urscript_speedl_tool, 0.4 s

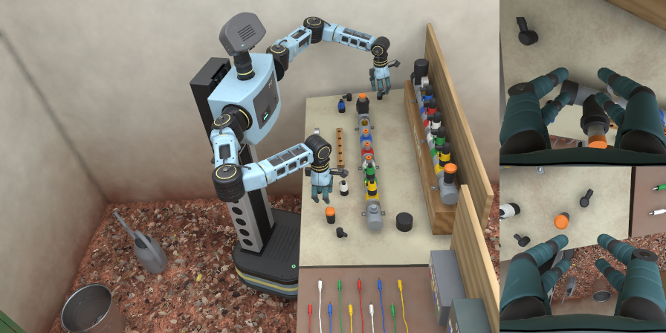R 25 1164 1070, -1 100 0, -31 0 -95, 35, tips 18 -25 131, 19 26 131, -19 25 131, -19 -25 131. L 360 1245 1743, -1 100 -2, 22 -1 -98, 35, tips 19 26 131, 19 -25 131, -19 -25 131, -19 25 131. Base. Camera 1380, -14 67 73, 98 20 0

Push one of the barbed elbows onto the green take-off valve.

speedl(in_tool([0.000, -0.001, 0.000, 0.00, 0.00, 0.00]), a=5) # right
rq_move(176) # right
set_thumb([0.000, 0.000, 0.000]) # right
set_index([0.000, 0.000, 0.000]) # right
set_middle([0.000, 0.000, 0.000]) # right
set_ring([0.000, 0.000, 0.000]) # right
speedl(in_tool([0.104, -0.185, 0.101, 0.00, 0.02, -0.08]), a=5) # left
rq_move(177) # left
set_thumb([0.000, 0.000, 0.000]) # left
set_index([0.000, 0.000, 0.000]) # left
set_middle([0.000, 0.000, 0.000]) # left
set_ring([0.000, 0.000, 0.000]) # left
set_base([0.000, 0.000, 0.000])
